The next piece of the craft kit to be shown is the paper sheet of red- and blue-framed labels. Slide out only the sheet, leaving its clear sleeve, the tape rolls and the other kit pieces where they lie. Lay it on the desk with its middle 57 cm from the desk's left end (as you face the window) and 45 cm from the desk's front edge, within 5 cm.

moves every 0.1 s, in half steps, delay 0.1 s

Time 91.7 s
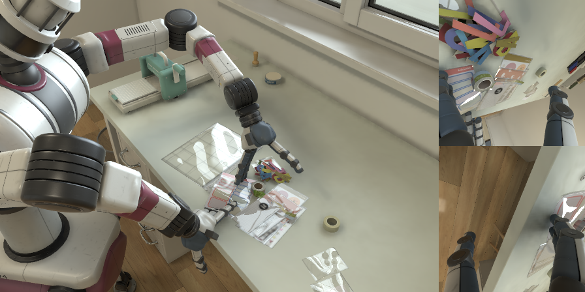C540 R490710405535587535538453579126t500425645i523573647m500574647r477603629e444594349 L530690443535577447581447475126t500576645i523398629m500399630r477399630e468629539

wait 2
Ri500496502
hold
Ri500495502
hold
Ri500494503
hold
Ri500494503
hold
Ri500493502
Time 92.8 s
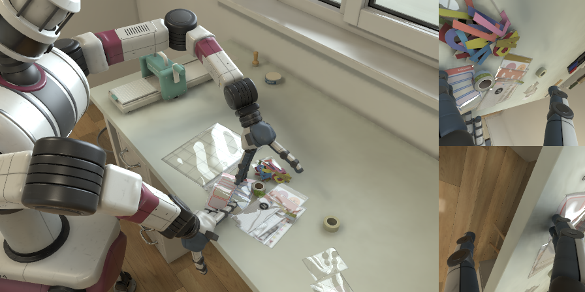C540 R490711405535587535538452579126t500424645i523575646m500574647r477603629e444595348 L530690443535577447581447475126t500576645i523398629m500399630r477399630e468629539

hold
hold
R500506502i500493503
Ri500492503
hold
hold
Ri500491503
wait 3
Ri500491504
R500502500i500490504
R500494498496500499500
R500488498495500497500
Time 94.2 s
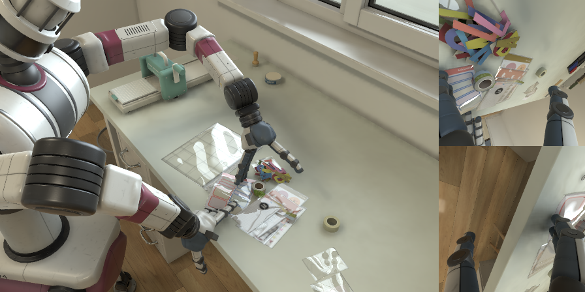C540 R490711405535587535539452579126t500424645i523574647m500574647r477603629e444595348 L530690443534577447581447475126t500576645i523398629m500399630r477399630e468629539

R499482496493500494500
R500478498493500492500i500496501
R503478503495500495500i500503499
R505484505497500497500i500507497
R503492505i500507497
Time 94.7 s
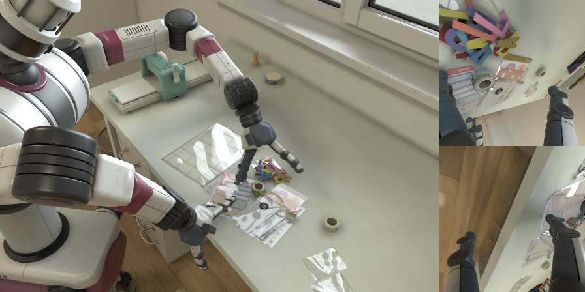C540 R490705405539586532536454581126t500424645i523568649m500574647r477603629e442590348 L530690443534577447581447475126t500576645i523398629m500399630r477399630e468629539

hold
hold
Ri500501500
hold
hold
hold
hold
R502502500
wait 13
R504510499
R509520498
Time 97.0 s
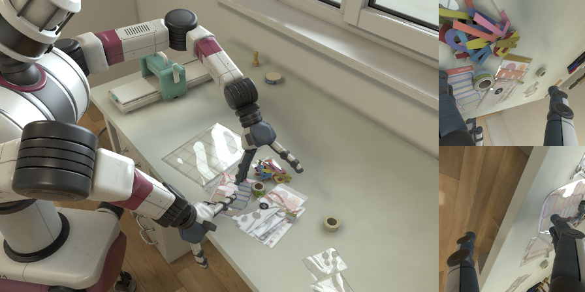C540 R490705405539587531536454581126t500424645i523574647m500574647r477603629e442589350 L530690443534577447581447475126t500576645i523398629m500399630r477399630e468629539

R509522498
R506518499
R502514500
R502512500
R502510500
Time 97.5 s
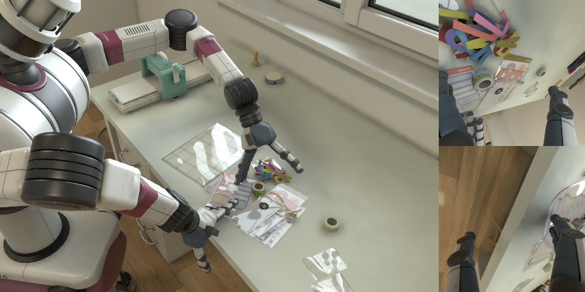C540 R491709405539587531536454581126t500424645i523574647m500574647r477603629e444593349 L530690443534577447581447475126t500576645i523398629m500399630r477399630e468629539

R500510500
R500510500
R500510500
Ri500496502
Ri500494502
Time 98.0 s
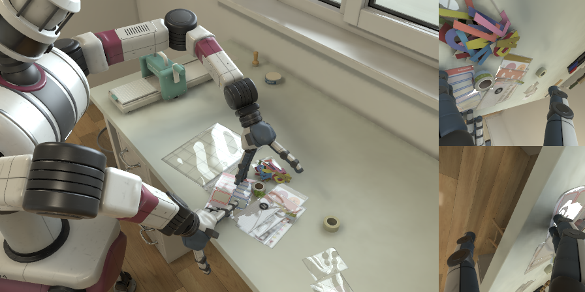C540 R491711405539586532536454581126t500424645i523578645m500574647r477603629e444596347 L530690443534577447581447475126t500576645i523398629m500399630r477399630e468629539

Ri500493503 Li500505504
Ri500492503
Ri500491504
Ri500490504
hold
Ri500489504 Li500505504
Ri500488505
Ri500488505
Ri500487505
hold
Ri500486505
hold
Ri500485505
hold
R500508498i500484505
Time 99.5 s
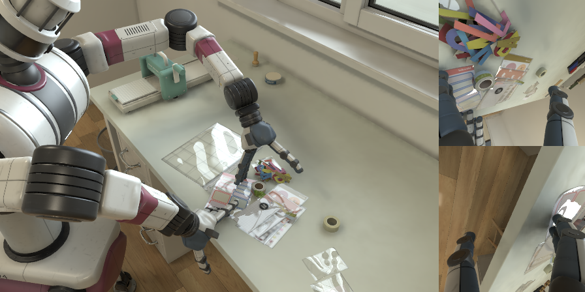C540 R491710405540586533536453581126t500424645i523576646m500574647r477603629e444596346 L530690443534578447581447475126t500576645i523398629m500399630r477399630e469629539

hold
Ri500484505
Ri500484505
Ri500484505
hold
Ri500483505
hold
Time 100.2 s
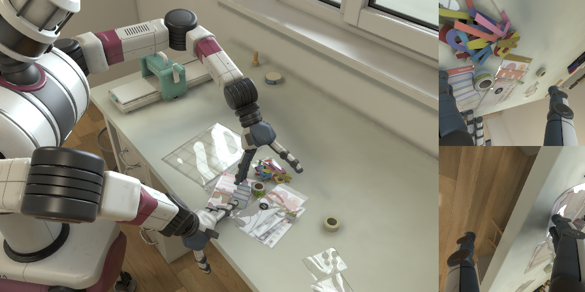C540 R491710405540586533536452580126t500424645i523575646m500574647r477603629e444596346 L530690443534578447581447475126t500576645i523398629m500399630r477399630e468629539

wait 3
Ri500483506
hold
hold
Ri500482506
hold
Ri500482505
R501510496
R499512494
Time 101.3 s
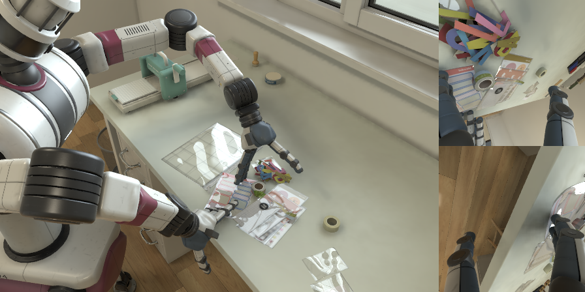C540 R491710405540586533536452580126t500424645i523574647m500574647r477603629e444597345 L530690443534577447581447475126t500576645i523398629m500399630r477399630e468629539

R497512493i500482505
R496510491
R496510491i500480506
R498510489
R498510491496500501500i500479506
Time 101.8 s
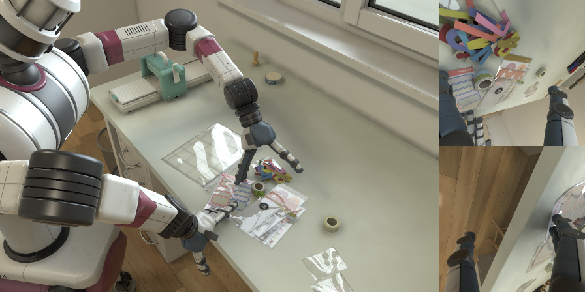C540 R491710404540586533536452580126t500424645i523576646m500574647r477603629e443597344 L530690443534577447581447475126t500576645i523398629m500399630r477399630e468629539

hold
Ri500479506
Ri500479506
hold
Ri500479506 L504506501
L502498502
Ri500478506 L500492500i500505504
L497488495i500505504
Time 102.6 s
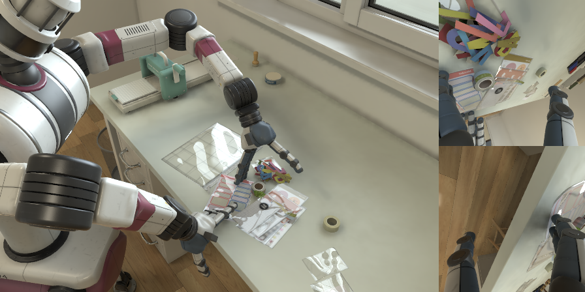C540 R491710403540585534536452580126t500424645i523575646m500574647r477603629e443597343 L530690443535577447581447475126t500576645i523400631m500399630r477399630e468629540

L492490488i500500501
Ri500478506 L491496484i500497498
L493504484i500496497
L496510491
L498514498
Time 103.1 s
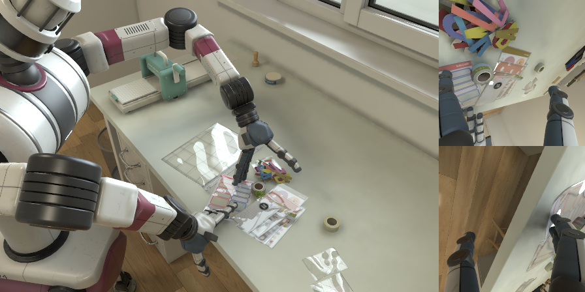C540 R491710403540585534536452580126t500424645i523574646m500574647r477603629e443597343 L529688440536576446580445476126t500576645i523401632m500399630r477399630e468628539

L500514500
L502510498
Ri500478507 L502508498
hold
hold
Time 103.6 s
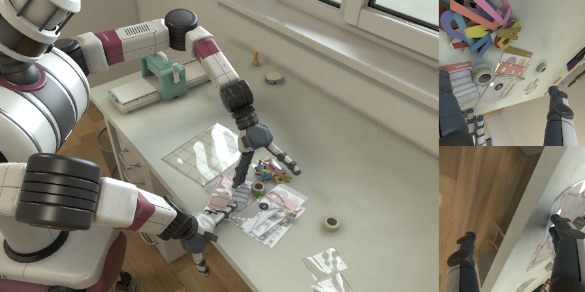C540 R491710403540585534536452580126t500424645i523574646m500574647r477603629e443597343 L528690440536576446580445476126t500576645i523399630m500399630r477399630e469628539

Li500500499
Ri500478506 Li500498498
hold
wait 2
Li500500501
Li500501501
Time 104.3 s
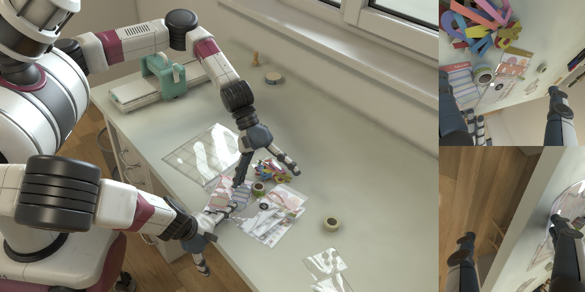C540 R491710403540585534535451580126t500424645i523574647m500574647r477603629e443597342 L528690440536576446580445475126t500576645i523398629m500399630r477399630e469628538

Ri500478505 L502506500i500502502
Li500499499
Li500497497
hold
R497514495
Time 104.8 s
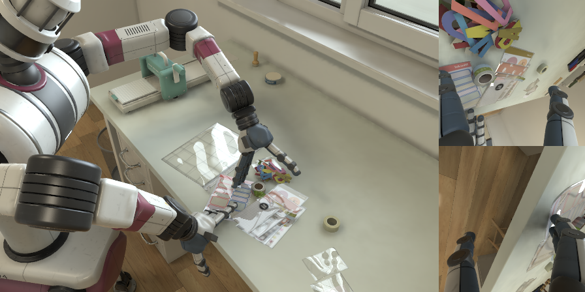C540 R491710403540585534536452580126t500424645i523574646m500574647r477603629e443597343 L528690440535577446580446475126t500576645i523399630m500399630r477399630e469628538

R497514493
R497514493
R497514493
R497512493e503502505
R496512491i500476507
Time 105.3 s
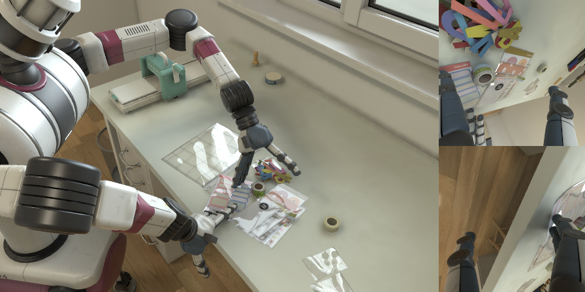C540 R491711402540585534536452580126t500424645i523576645m500574647r477603629e442598342 L528690440536576446580446476126t500576645i523398630m500399630r477399630e469628538

Ri500475507
R497512493i500474508
R497510493i500473508
R495510493i500472508
R495510493i500471508
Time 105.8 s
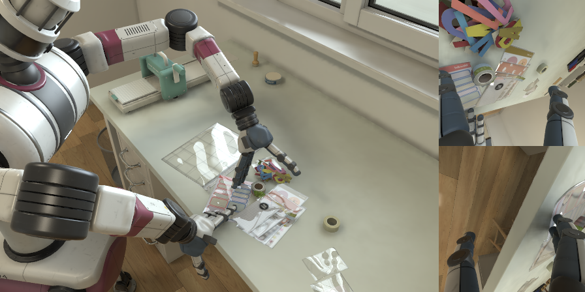C540 R490711401540585533536452580126t500424645i523577645m500574647r477603629e442598340 L528690440536576446581446476126t500576645i523398630m500399630r477399630e469628538

Ri500471508
R497512493i500470508
hold
Ri500469508
hold
Ri500468508
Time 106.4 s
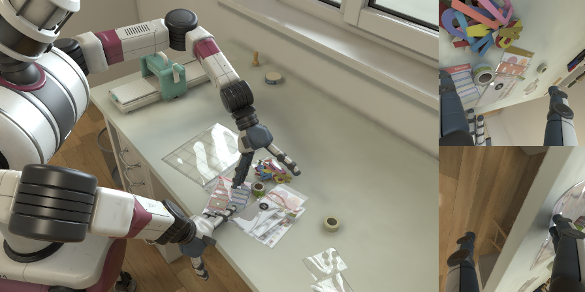C540 R490711401540585534536452580126t500424645i523577646m500574647r477603629e441598339 L528690440536576446581446476126t500576645i523398630m500399630r477399630e469628538

Ri500467508
hold
Ri500466508
hold
R497512493i500465508
hold
R497512493i500465507
R497512493i500464507
R498512491
Ri500465507
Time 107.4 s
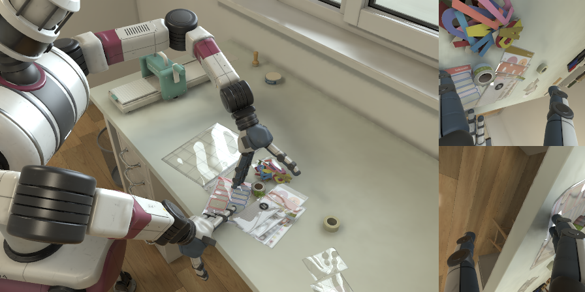C540 R490711400540585534536451580126t500424645i523575646m500574647r477603629e441598339 L528690440536576446581446476126t500576645i523398630m500399630r477399630e469628538

R497514493i500465507
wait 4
Ri500464507
hold
hold
hold
R497514493
hold
R497514493
R497514493
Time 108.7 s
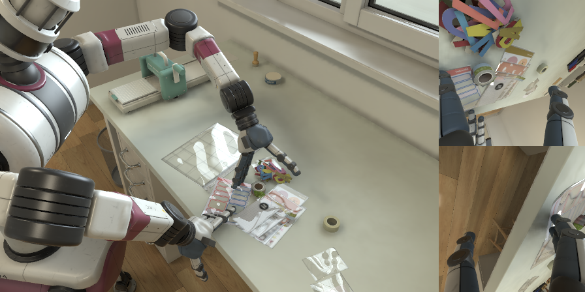C540 R490710400540585534536451580126t500424645i523574646m500574647r477603629e441599338 L528690440536576446581446476126t500576645i523398630m500399630r477399630e469628538

Ri500464507
hold
R499514496 Li500495495
hold
hold
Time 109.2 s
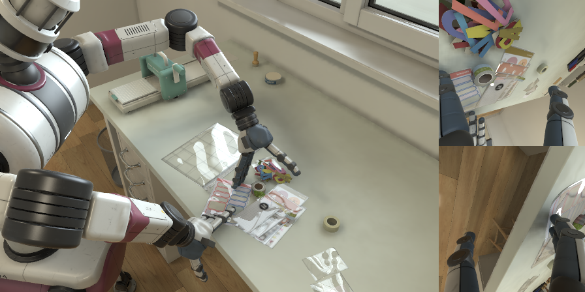C540 R489710399540585535536451579126t500424645i523573647m500574647r477603629e440599337 L528690440536576446580445476126t500576645i523397629m500399630r477399630e469628538

Li500495495
hold
hold
Ri500466507 Li500499498
Li500500499
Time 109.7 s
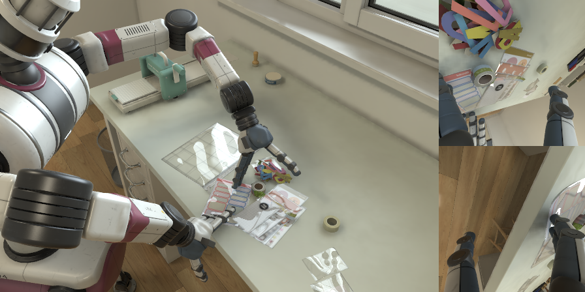C540 R489710399540585535536451579126t500424645i523573647m500574647r477603629e440598337 L528690440536576446580445476126t500576645i523393624m500399630r477399630e469628538

Li500502501
Ri500467506 Li500508507
Ri500468506 Li500509508
Li500507506
hold
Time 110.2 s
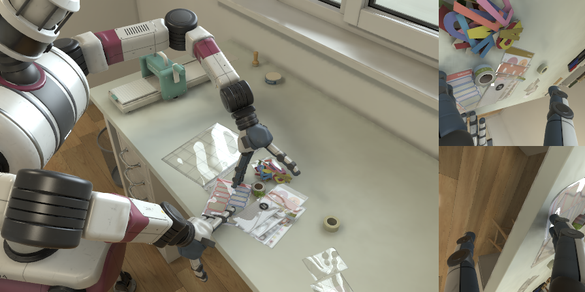C540 R489710399540585535536451579126t500424645i523572647m500574647r477603629e440598337 L528690440535577446580446475126t500576645i523398629m500399630r477399630e469628538

Ri500469506 Li500505505
hold
hold
Ri500470506 Li500506504
Li500499499
Li500495495
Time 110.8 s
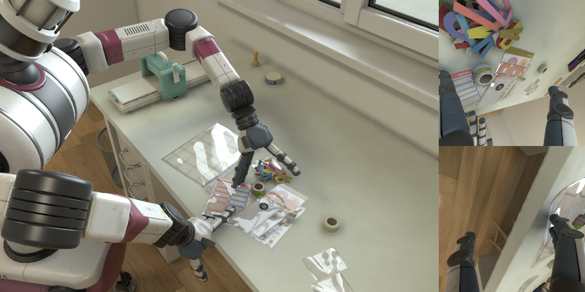C540 R489710399540585535536451579126t500424645i523573647m500574647r477603629e440599337 L528690440535577446580446475126t500576645i523399631m500399630r477399630e469628538

Li500498497
Ri500471506 Li500498497
Li500500499
Li500500501
Li500503503
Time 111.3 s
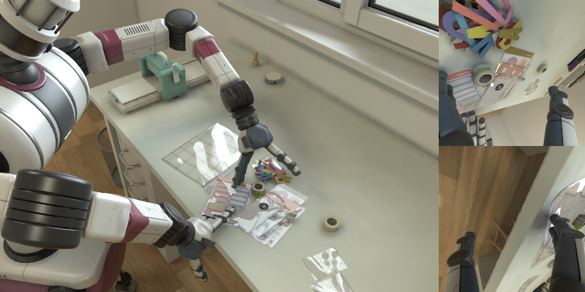C540 R489710399540585535536451579126t500424645i523573647m500574647r477603629e440599337 L528690440535577446580446475126t500576645i523398629m500399630r477399630e469628538

Li500505504
Ri500472506 Li500506505
L502502498i500505505
R497514495491502502500 L502496498
R493512496491504502500 L502488498
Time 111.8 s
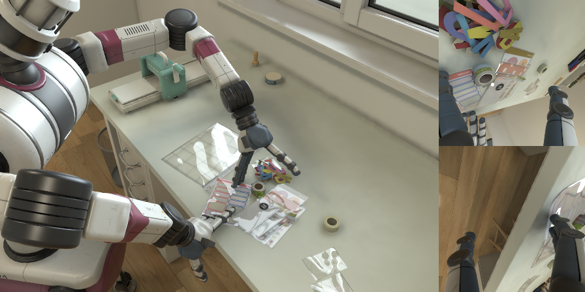C540 R489710399540585535536451579126t500424645i523573647m500574647r477603629e440599337 L528690440535577446580446475126t500576645i523399630m500399630r477399630e469628538

R489510495491506502500 L501478496i500501500
R482510496491508502500 L494478490500500498500i500497497
R480510498493510503500i500473506 L489484483502502498500i500495495
R478512497493510503500i500474506 L485492476502502498500i500495496
R476512497493510503500i500476506 L480498471502502498500i500495496e509502486
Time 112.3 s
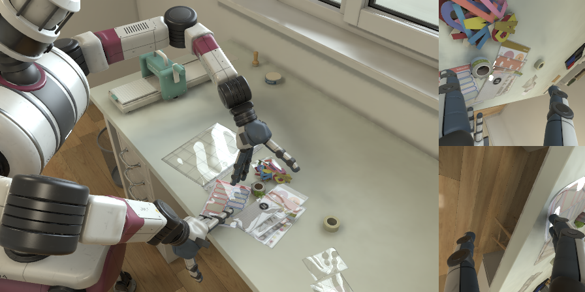C540 R487710399542585531541451577126t500424645i523571647m500574647r477603629e439599335 L527685438536576446579444475126t500576645i523403634m500399630r477399630e469626538

R476514499493512503500i500477506 L476500468502502498500i500495495
R476514499493512503500 L476502468504500499500
R476512499493512503500i500478506 L477500466504500499500i500497497
R476512499493510503500 L474500468502502498500i500495495
R478512497493510503500i500478505 L476500468503502497500i500495495
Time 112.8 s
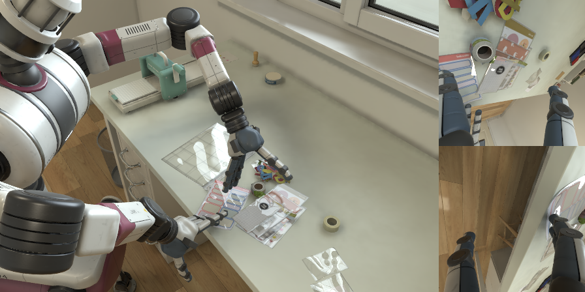C540 R481710398545585527549451573126t500424645i523572648m500574647r477603629e438602331 L521685430537577448578444473126t500576645i523401632m500399630r477399630e471625533

R478512497493510503500i500479505 L476502468505502497500
R482512498495508503500 L476500468
R488512499495506503500 L478502471
R492512498i500480505 L484502478502502498500
Ri500481505 L489502485
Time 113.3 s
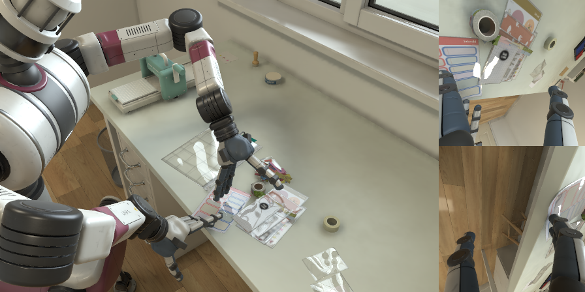C540 R477710398548585523554451568126t500424645i523572648m500574647r477603629e437605329 L515684422538578450577443470126t500576645i523400631m500399630r477399630e474624527

L495502493
L499502496
Ri500482504
hold
Ri500482504
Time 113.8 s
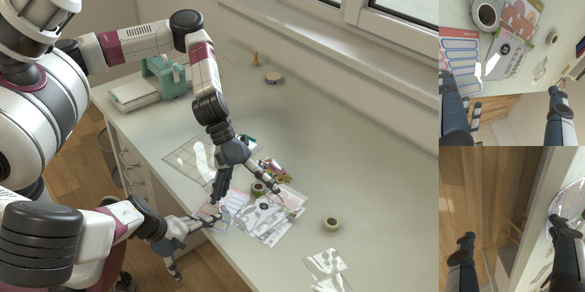C540 R477710398548585523555451568126t500424645i523572647m500574647r477603629e437605329 L513684420538578450576443469126t500576645i523400631m500399630r477399630e475624525

Ri500483505
Ri500483505
Li500500501m500509506
Ri500483505 Li500507506m500513510
Li500508506m500513509
Ri500484505 Li500513509m500514508
Li500514509m500514508
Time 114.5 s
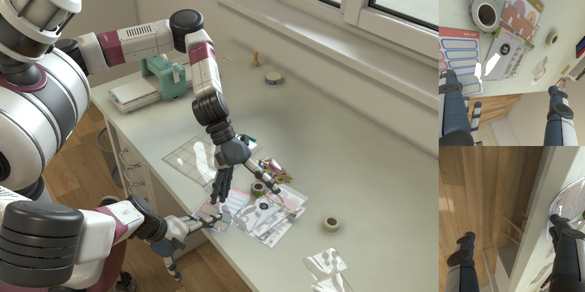C540 R477710398548585522555451568126t500424645i523573647m500574647r477603629e437605329 L513684420538578450576443469126t500576645i523407637m500411639r477399630e475624525

Li500513507m500515507
Ri500484505 Lm500515506
Lm500515506
Lm500515505
Ri500485505 Li500495498m500512503
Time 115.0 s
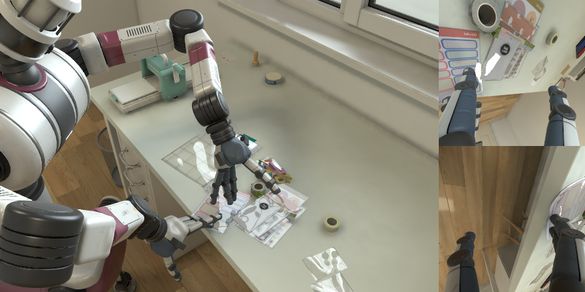C540 R477710398548585522555451568126t500424645i523573647m500574647r477603629e437605329 L513684420538578450576443469124t500576645i523428649m500433650r477399630e475624525

hold
Li500495498m500505500
Li500498499m500505500
Li500494497m500494497
Lm500505500
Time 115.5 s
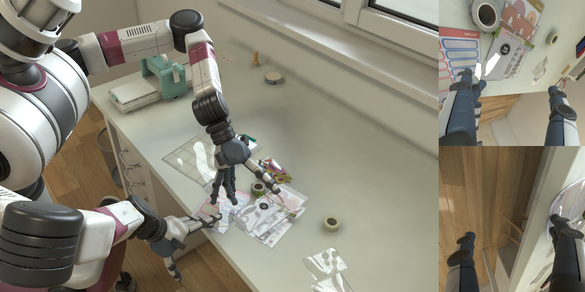C540 R477710398548585522555451568126t500424645i523573647m500574647r477603629e437605329 L513684420538578450576443469112t500576645i523424647m500446652r477399630e475624525

Li500503501m500516501
Ri500485504 Li500515506m500516501
Li500515506m500516500
Li500516505m500514499
Li500515504m500512499
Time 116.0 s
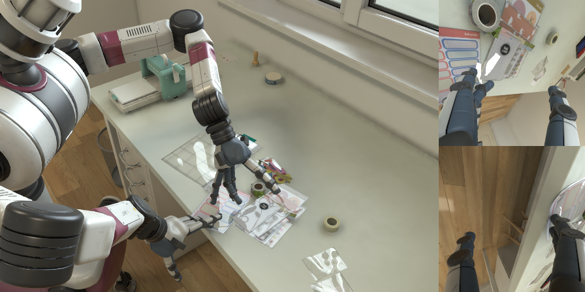C540 R477710398548585522555451568126t500424645i523573647m500574647r477603629e437605329 L513684420538578450576443469096t500575645i523433651m500462652r477399630e475624525

Ri500486505 Li500513503m500509498
Li500510502m500507498
Li500507501m500505498
Li500505500m500505498
Li500504500m500505498
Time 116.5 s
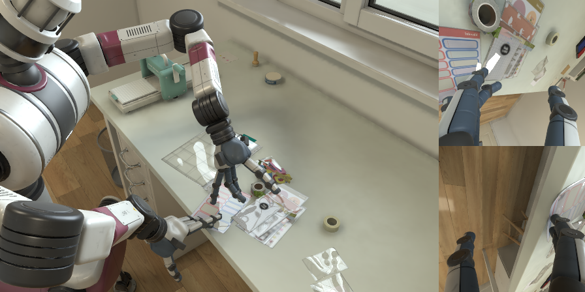C540 R477710398547585522555452568126t500424645i523574647m500574647r477603629e437605329 L513684420538578450576443469083t500576645i523451655m500475649r477399630e474624525

Li500504500
Li500505500m500502499
Ri500486504 Li500494498
Li500512500
Li500514500
Li500516500
Li500510499
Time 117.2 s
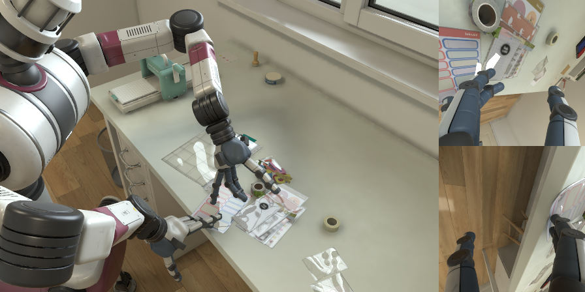C540 R477710398547585522555452568126t500424645i523574647m500574647r477603629e437605329 L513684420538578450576443469080t500576645i523464654m500479647r477399630e475624525

Li500507498
Li500505498
Li500505498
Li500505498
Li500505498
Li500505497
Li500505497
Li500505497
Li500504498
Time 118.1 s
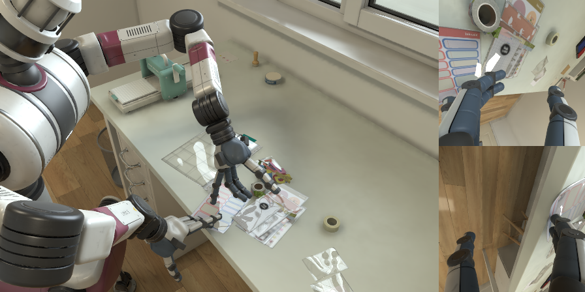C540 R477710398547585522555452568126t500424645i523574646m500574647r477603629e438605329 L513684420538578450576443469080t500576645i523482648m500479647r477399630e474624525

L500506498
L497512495
L496520491
Ri500486505 L495526487
L494530489
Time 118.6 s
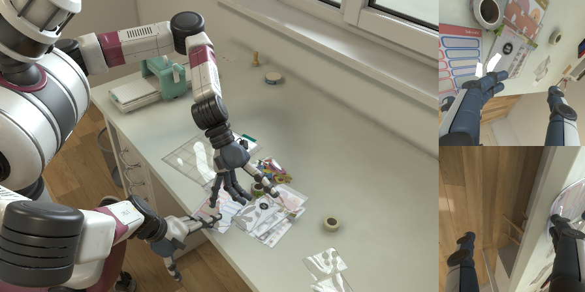C540 R477710398547585522555452568126t500424645i523574646m500574647r477603629e437605329 L512687419538578450576443469080t500576645i523485647m500479647r477399630e475625524

L496530491
L499524496
L500518498
R500504500 L500512498
R500498500 L500508498
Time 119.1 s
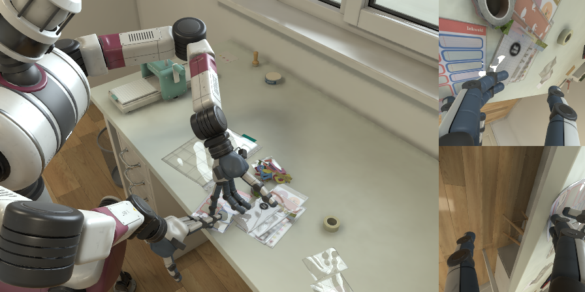C540 R477710398547585522555452568126t500424645i523574647m500574647r477603629e437605329 L512693417538578450576443469080t500576645i523485647m500479647r477398630e476628522

R500492500
R498486500498498502500
R498484498505496497500i500492502 L500506498
R498488498514496493500i500497500 L497506495
R496494499523494489500i500508497 L494506490
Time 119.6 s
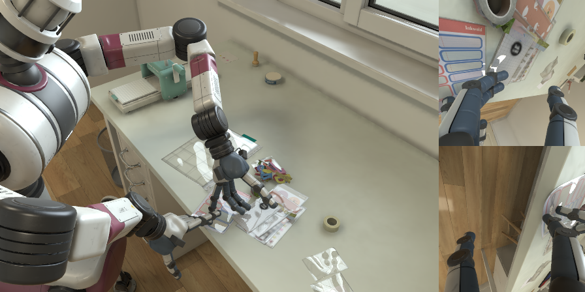C540 R477707398548584525553450568126t500424645i523562651m500574647r477603629e436603328 L511693417537579450577444469080t500576645i523485647m500479647r477398630e476628521

R496498499528490486500i500512496e443578416 L493504486
R497500497531490482500 L491504484
R497502497532490483500i500506498e410622413 L492504482
R496504499532490483500e393642419 L489506483
R499504496532490483500 L489506483
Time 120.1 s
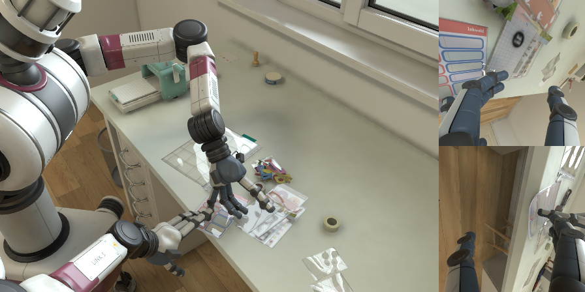C540 R476706399555568549540427556126t500425645i523573647m500574647r477603629e421623308 L509693413537578450577444469080t500576645i523485647m500479647r477398630e477628519

R499502494533490481500 L489506483
R499502494533490481500 L491504484
R497504493533490481500 L494504489
R498504498533490481500 L498504491
R498504498532490483500
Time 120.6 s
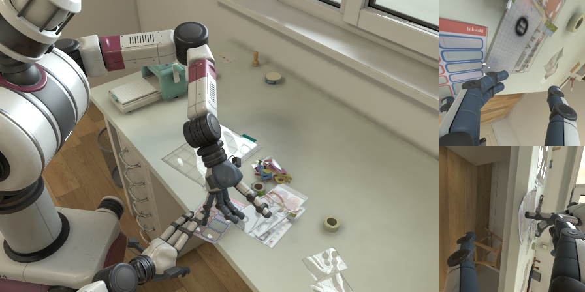C540 R475706398559542569522409536126t500424645i523574647m500574647r477603629e396651299 L507693410537579450577444469080t500576645i523485647m500479647r477398629e477629516

R498504498532490483500 L498506498
R498504500534490483500e476550515
R498504500534490483500
R500502500532492483500e505532515
R500504502528492484500
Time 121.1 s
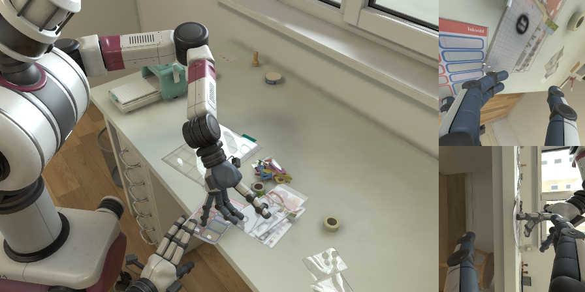C540 R474706397556510583505401509126t500424645i523574647m500574647r477603629e388665302 L507693409537579450577444469080t500576645i523485647m500479647r477398630e477629515

R500502500521494486500e516518512
R498502500516496491500
R500500500509498496500
hold
hold
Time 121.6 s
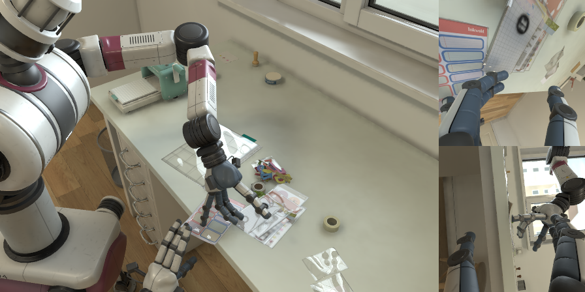C540 R474706398552493585496400494126t500424645i523574647m500574647r477603629e391669305 L507693409537579450577444469080t500576645i523485647m500479647r477398630e478629515

hold
Ri500504499
Ri500512494
Ri500520489
Ri500516491
Ri500513491
Ri500511491
